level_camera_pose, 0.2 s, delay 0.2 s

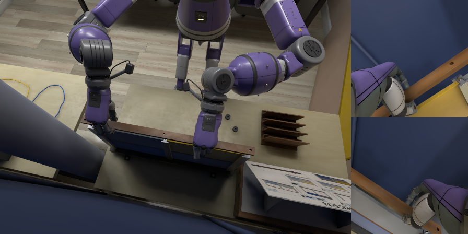R -224 567 240, -1 100 -4, -21 -4 -98, 19, tips 15 31 124, 24 65 125, 6 65 125, -10 38 59. L 47 597 160, -6 96 -27, 19 27 94, 6, tips 18 -31 106, 19 -59 106, 6 -45 64, -10 -38 58. Base. Camera 1657, -4 91 42, 100 4 0
R444642310499600496479496402019t500500500i500500500m500500500r500500500 L512649290494596473519527594006t500500500i500500500m500500500r500500500 B500500500

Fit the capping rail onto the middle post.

R444643310499600498479498402003t502520493i499491497m500490496 L512651290494597475519525595006i500501499
